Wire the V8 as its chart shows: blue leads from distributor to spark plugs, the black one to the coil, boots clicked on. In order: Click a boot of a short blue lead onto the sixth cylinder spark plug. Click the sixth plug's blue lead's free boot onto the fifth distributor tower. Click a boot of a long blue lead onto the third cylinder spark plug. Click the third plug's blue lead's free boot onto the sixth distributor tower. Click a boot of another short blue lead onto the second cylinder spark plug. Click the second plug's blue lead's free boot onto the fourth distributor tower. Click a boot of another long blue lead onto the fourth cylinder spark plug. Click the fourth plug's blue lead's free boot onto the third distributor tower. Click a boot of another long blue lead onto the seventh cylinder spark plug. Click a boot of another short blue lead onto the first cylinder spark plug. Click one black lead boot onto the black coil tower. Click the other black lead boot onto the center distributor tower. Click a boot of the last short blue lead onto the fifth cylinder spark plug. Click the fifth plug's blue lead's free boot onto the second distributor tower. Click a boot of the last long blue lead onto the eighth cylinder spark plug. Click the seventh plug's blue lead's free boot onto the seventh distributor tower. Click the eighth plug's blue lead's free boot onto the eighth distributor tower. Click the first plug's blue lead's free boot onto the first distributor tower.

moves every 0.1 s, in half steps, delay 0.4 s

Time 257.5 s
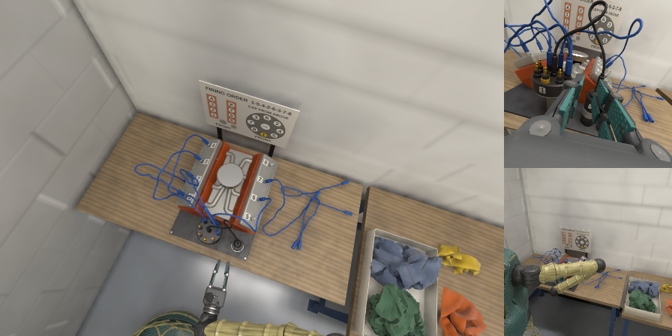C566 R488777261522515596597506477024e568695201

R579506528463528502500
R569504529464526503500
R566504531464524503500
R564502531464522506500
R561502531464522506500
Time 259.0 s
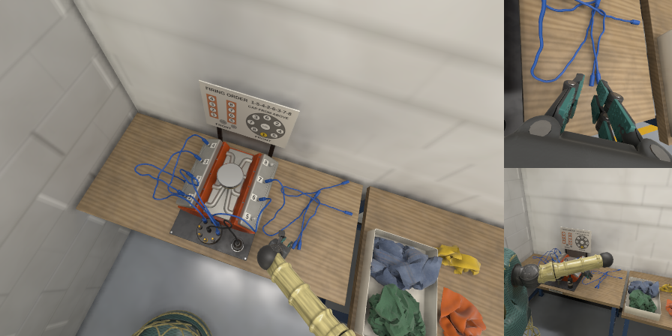C566 R556786285538589525578484439024e578669180

R539524520485496525500
R533528515485498523500
R523534510485498520500
R515542506487500516500
R505548503491500508500
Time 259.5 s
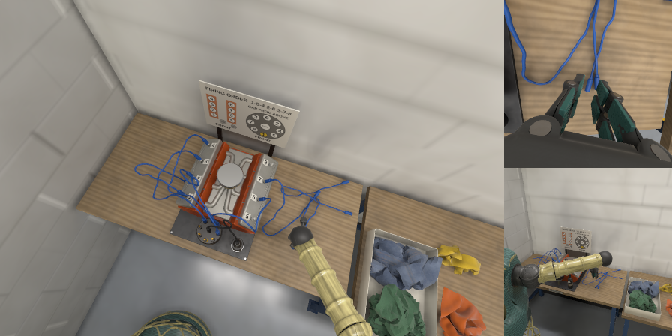C566 R570791292512599510583496445024e576669186

R501544502
R500524500500500500500
hold
hold
hold
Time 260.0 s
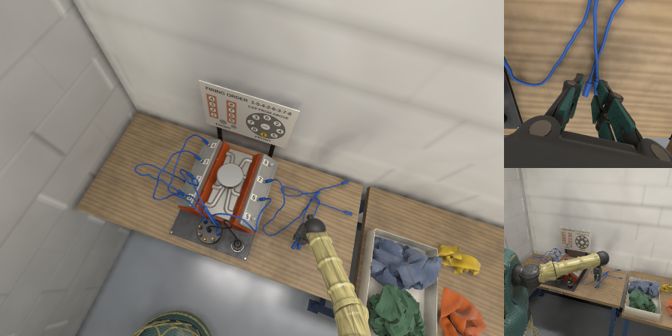C566 R574803294500600500584500445024e572675196

R497500500
hold
hold
R497498500
hold
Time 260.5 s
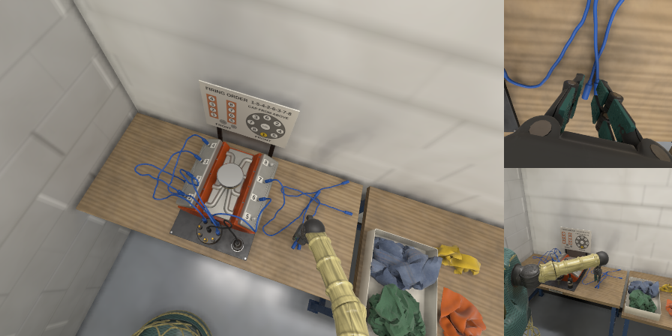C566 R574804294500600500584500445024e572676196

hold
R500500500502500499488
R503508503509500492500
R508518507520500486500
R509524508527500483500
R512526508531500480500e511506478
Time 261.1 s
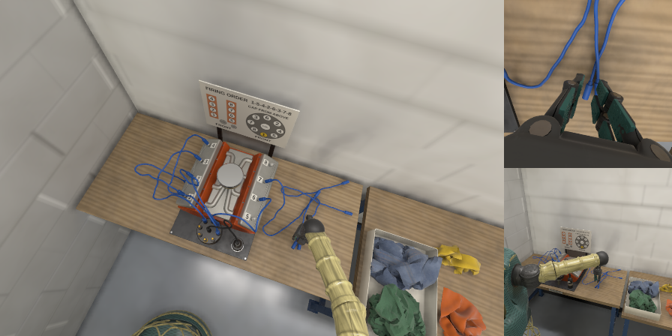C566 R574804294500600500584500445024e572676196

R510528510531500480500
R509530508529500482500
R505534506520500489500
R503538503
R501530502
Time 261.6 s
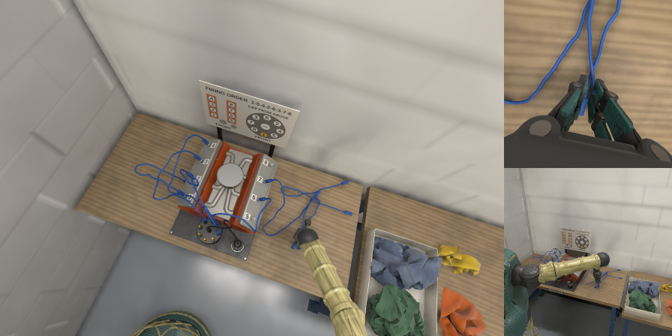C566 R577811297516596523583500445012e574677192

R500518500
R500518497
R500520497
hold
hold
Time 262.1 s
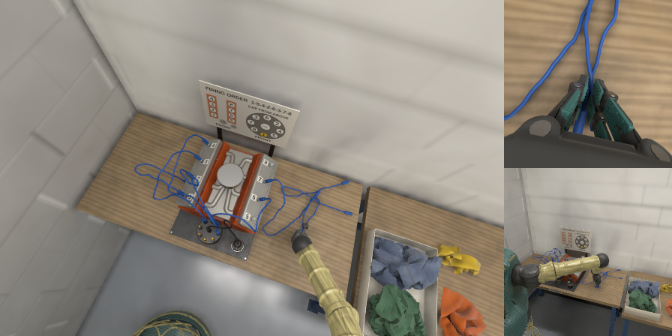C566 R578817298520593531583500445012e573679194

hold
R501502502500500500500
hold
hold
hold
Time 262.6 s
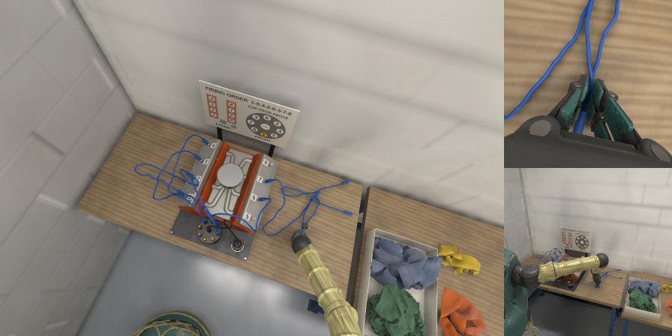C566 R578818298521593531583499445012e572680195

R500500500500500500500
hold
hold
hold
hold
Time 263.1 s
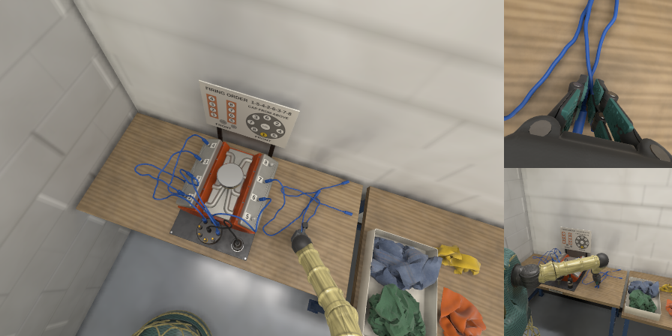C566 R578817298521593530583499445012e572679195

R498500501500500500500
hold
R500500500
hold
R500500500500500500540
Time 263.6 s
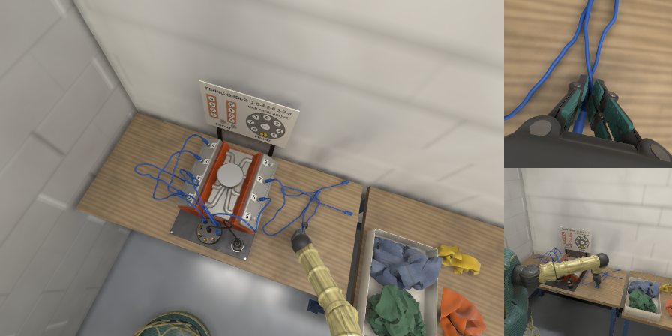C566 R578817298521593530583499445012e572679195

R500500500500500500540
R498500501502500499540
R500504497500500500528
hold
hold
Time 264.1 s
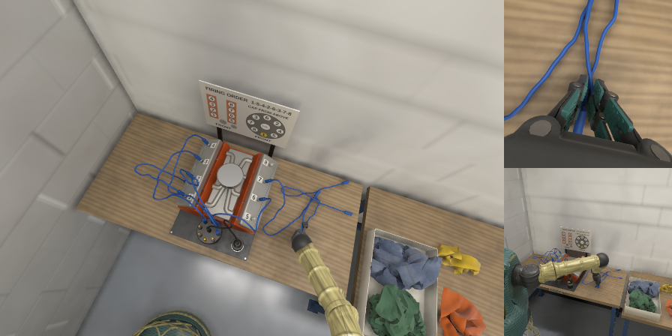C566 R578817299521593529583499445028e572679195

hold
hold
hold
R498494494495500507500
R494486489484500513500
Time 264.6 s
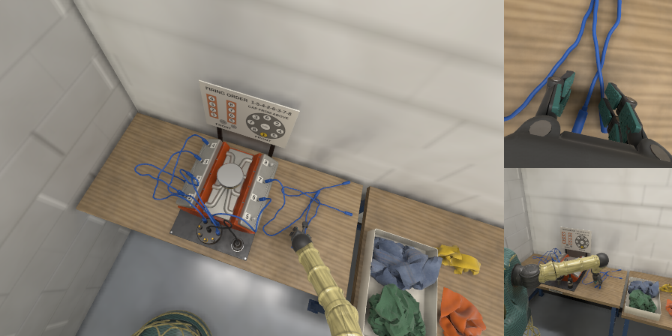C566 R578817298521593529583499445055e572679195

R493470488475500517500
R487452490469500520500
R481444489469500520500
R480448488471500518500
R484466490480500514500
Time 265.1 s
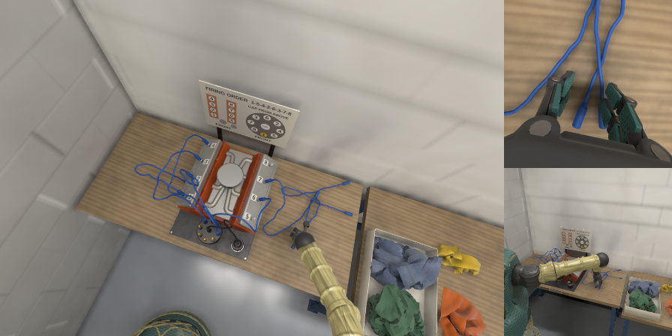C566 R577814296513597520584500445056e572678195

R490484498
hold
hold
hold
hold
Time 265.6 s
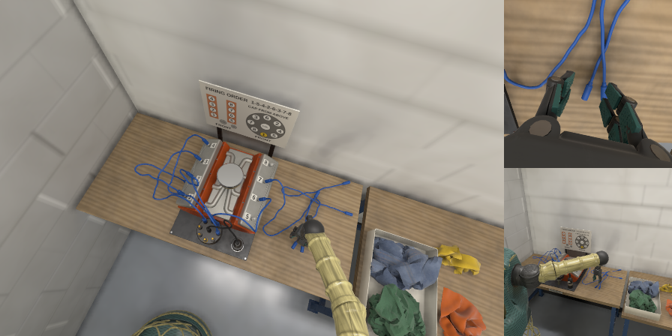C566 R574804294500600501584500445056e572675196

R500498500
R500496500
hold
hold
hold
R499510496509502492469
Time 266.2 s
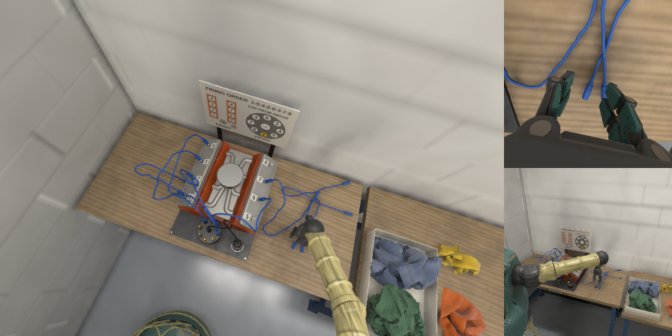C566 R574804294500600500584500445056e571675196

R500522490520504486500
R499528486525506483500
R497528484528506480500
R497532487529504482500
R498534488526504484500
R502538496515502490500
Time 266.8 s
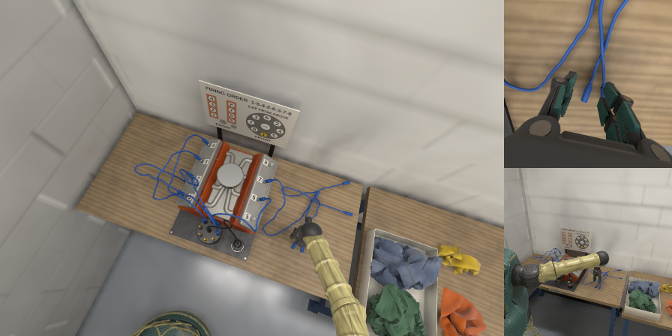C566 R574807293507599509582500443027e573674192

R504538505
R502528506502500499500
R503516503
R503510503
R503512503
